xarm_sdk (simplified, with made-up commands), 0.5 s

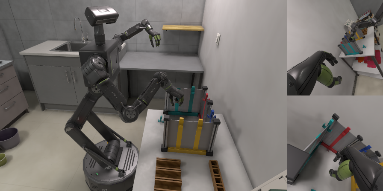R 520 -98 148, 5 1 -100, 100 -6 5, 16, tips 15 25 124, 15 69 126, 7 44 74, -10 41 66, -21 39 60. L 341 426 387, 22 -26 -94, -60 72 -35, 44, tips 15 -17 124, 23 -76 125, 6 -76 125, -10 -40 66, -21 -39 60. Base. Camera 427 -1115 793, -10 86 -50, 99 12 0
right.set_servo_cartesian([519.8, -98.0, 148.3, 177.3, -0.5, 86.5])
right.set_gripper_position(144)
right.move_thumb(14.9, 24.8, 124.5)
right.move_index(15.3, 68.6, 125.6)
right.move_middle(6.5, 43.6, 74.3)
right.move_ring(-9.9, 40.6, 66.3)
right.move_little(-21.5, 38.7, 59.8)
left.set_servo_cartesian([341.0, 425.5, 386.8, -159.7, 0.1, -139.9])
left.set_gripper_position(394)
left.move_thumb(14.7, -16.6, 123.9)
left.move_index(23.3, -76.1, 125.0)
left.move_middle(6.0, -76.1, 125.1)
left.move_ring(-9.7, -39.9, 65.6)
left.move_little(-21.4, -39.2, 59.5)
base.move(0.0, 0.0, 0.0)

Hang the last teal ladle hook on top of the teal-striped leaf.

right.set_servo_cartesian([436.1, -100.9, 81.0, 179.9, 0.1, 86.4])
right.set_gripper_position(142)
right.move_thumb(14.8, 24.9, 124.5)
right.move_index(15.2, 68.7, 125.5)
right.move_middle(6.5, 43.7, 74.4)
right.move_ring(-9.9, 40.6, 66.4)
right.move_little(-21.2, 38.7, 59.8)
left.set_servo_cartesian([341.1, 425.5, 386.8, -159.8, 0.1, -139.8])
left.set_gripper_position(397)
left.move_thumb(14.9, -16.3, 123.9)
left.move_index(23.3, -76.1, 124.8)
left.move_middle(6.0, -76.0, 125.1)
left.move_ring(-9.8, -39.9, 65.2)
left.move_little(-21.3, -39.2, 59.6)
base.move(-0.2, -0.3, 0.0)
